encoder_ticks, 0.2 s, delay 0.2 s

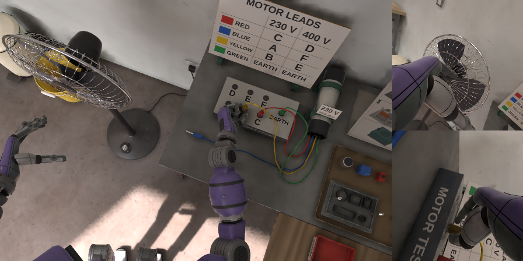R joints 65 47 -26 84 12 -35 -33, 700 -438 66, 59 -71 -38, 77 64 0, 12, tips 14 27 124, 16 64 125, 7 45 63, -10 42 57. L joints 114 48 -45 140 53 -95 134, 491 79 350, 49 -72 -49, -81 -58 4, 96, tips 15 12 123, 21 -106 124, 4 -106 125, -13 -107 122. Torso joints 336. Base. Camera 352 -292 1132, 24 1 -97, 8 -100 1
2789,2584,1754,3005,2184,1646,1672,12,14,27,124,16,64,125,7,45,63,-10,42,57,3341,2595,1540,3636,2647,965,3570,96,15,12,123,21,-106,124,4,-106,125,-13,-107,122,336,0,0,2048

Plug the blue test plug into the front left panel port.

2761,2579,1799,3116,2197,1513,1743,29,15,17,124,16,77,125,6,43,73,-10,40,66,3341,2595,1540,3636,2647,966,3570,96,15,12,123,21,-106,124,4,-106,125,-13,-107,122,336,0,0,2048
